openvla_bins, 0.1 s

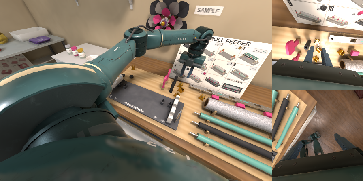R 441 277 80, 0 71 71, 35 66 -66, 110. L 288 -93 573, 0 71 71, 79 43 -43, 26. Base. Head 50 45. Camera 1295, 0 -71 -71

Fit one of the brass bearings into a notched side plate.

128 128 128 128 128 128 255 128 132 133 128 128 128 59 128 128 128 128 128
